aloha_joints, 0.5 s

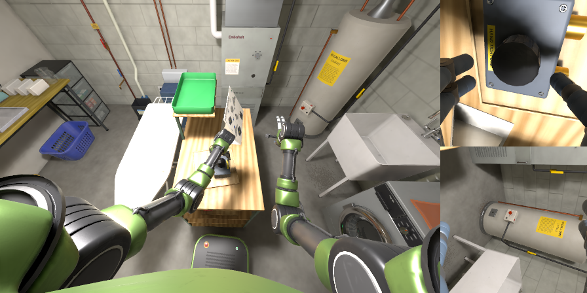R joints 3 17 103 -2 -98 -3, 705 -260 337, 88 -5 -48, 48 4 87, 126, tips 0 -75 146, 12 74 147, -12 74 147. L joints -21 26 66 -26 -105 -61, 597 55 141, 8 -18 -98, -19 96 -19, 75, tips 0 46 145, 12 -47 147, -12 -46 147. Torso joints 827. Base. Camera 108 6 973, 58 6 -81, 10 -99 0
[-0.362, 0.462, 1.147, -0.459, -1.831, -1.066, 0.59, 0.000, 0.046, 0.145, 0.012, -0.047, 0.147, -0.012, -0.046, 0.147, 0.055, 0.294, 1.799, -0.040, -1.718, -0.055, 1.00, 0.000, -0.075, 0.146, 0.012, 0.074, 0.147, -0.012, 0.074, 0.147, 0.827, 0.000, 0.000, 0.000]

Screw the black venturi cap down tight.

[-0.363, 0.317, 1.529, -0.450, -1.970, -1.002, 0.79, 0.000, 0.059, 0.146, 0.012, -0.058, 0.147, -0.012, -0.058, 0.146, 0.055, 0.296, 1.794, -0.040, -1.716, -0.055, 1.00, 0.000, -0.075, 0.146, 0.012, 0.074, 0.147, -0.012, 0.074, 0.147, 0.827, 0.000, 0.000, 0.000]
